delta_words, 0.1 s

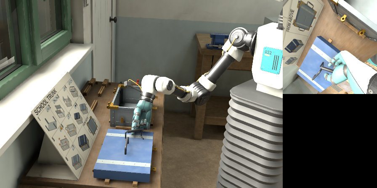R -3 652 1193, -21 28 -94, -14 94 31, 13, tips 15 27 124, 15 67 126, 6 44 74, -10 40 66, -22 39 60. Base. Camera 765, 2 38 92, 100 -4 0

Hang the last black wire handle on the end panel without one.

R right 2 down 1 near 3 tipaway 0 open 1t500500500i500500500m500500500r500500500l500500500 B500500500
